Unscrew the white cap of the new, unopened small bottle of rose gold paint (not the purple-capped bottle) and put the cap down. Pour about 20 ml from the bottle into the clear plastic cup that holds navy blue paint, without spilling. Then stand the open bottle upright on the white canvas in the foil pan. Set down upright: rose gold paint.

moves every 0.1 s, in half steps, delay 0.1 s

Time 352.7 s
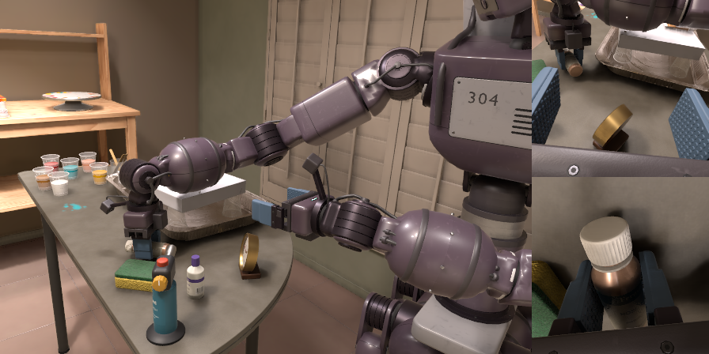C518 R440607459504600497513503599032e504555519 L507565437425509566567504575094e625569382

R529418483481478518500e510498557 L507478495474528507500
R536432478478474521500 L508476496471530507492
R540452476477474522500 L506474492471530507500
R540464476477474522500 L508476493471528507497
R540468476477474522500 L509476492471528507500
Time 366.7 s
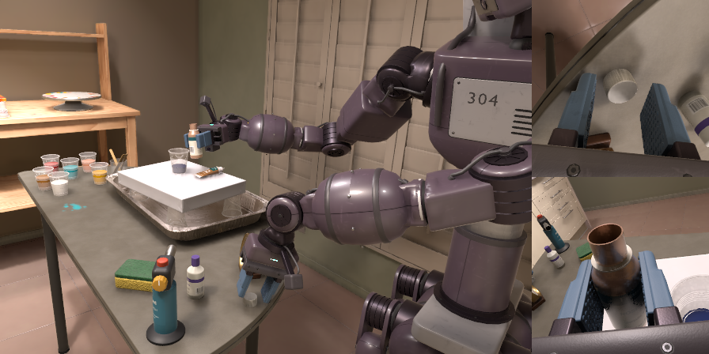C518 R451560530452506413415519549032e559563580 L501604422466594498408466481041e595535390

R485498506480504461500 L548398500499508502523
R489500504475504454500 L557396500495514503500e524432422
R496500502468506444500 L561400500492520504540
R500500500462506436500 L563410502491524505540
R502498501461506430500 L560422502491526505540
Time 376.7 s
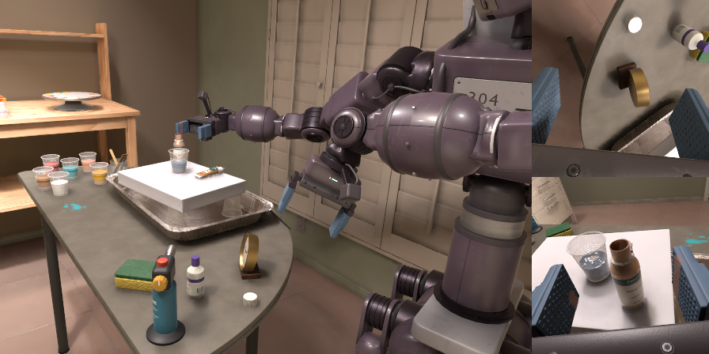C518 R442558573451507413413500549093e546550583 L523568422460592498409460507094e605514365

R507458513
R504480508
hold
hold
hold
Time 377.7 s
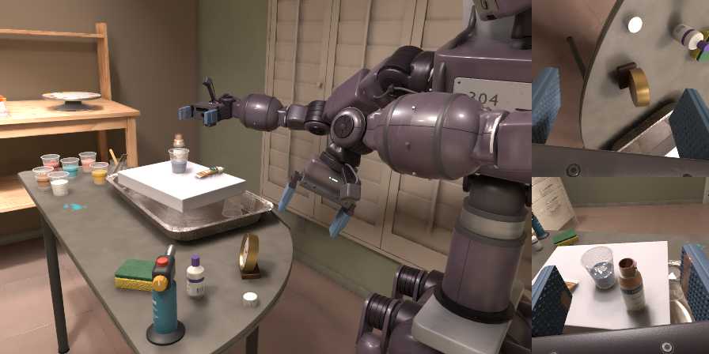C518 R444550576451507413413500549093e548548585 L523568422460592498409460507094e605514365

hold
hold
hold
hold
hold
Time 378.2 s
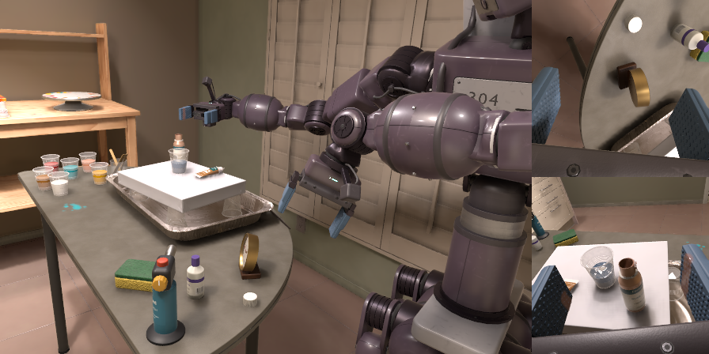C518 R444550576451507413413500549093e548548585 L523568422460592498409460507094e605514365

hold
hold
hold
hold
hold
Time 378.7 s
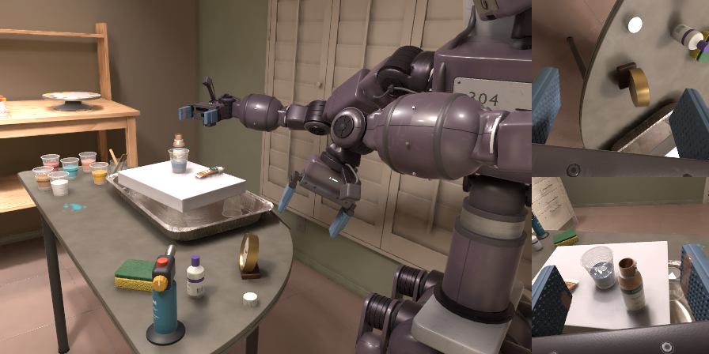C518 R444550576451507413413500549093e548548585 L523568422460592498409460507094e605514365

done
